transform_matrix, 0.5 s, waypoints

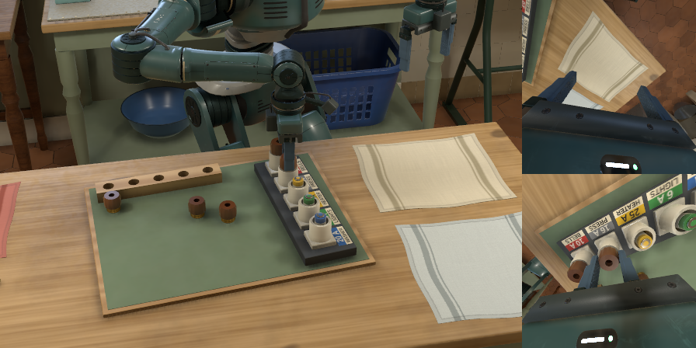R 427 -256 923, 0 0 -100, 84 -54 0, 34. L 475 75 1073, 0 0 -100, 0 100 0, 110. Base. Camera 1545 -1116 1849, -67 48 -56, 59 81 -2
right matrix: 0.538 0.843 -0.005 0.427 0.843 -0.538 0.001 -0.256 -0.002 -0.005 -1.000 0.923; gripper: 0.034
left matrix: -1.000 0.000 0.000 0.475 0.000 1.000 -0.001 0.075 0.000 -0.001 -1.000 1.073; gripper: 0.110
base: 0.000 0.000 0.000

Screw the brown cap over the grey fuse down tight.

right matrix: 0.999 -0.053 0.001 0.428 -0.053 -0.999 -0.003 -0.257 0.001 0.003 -1.000 0.922; gripper: 0.001
left matrix: -1.000 0.000 0.000 0.475 0.000 1.000 -0.001 0.075 0.000 -0.001 -1.000 1.072
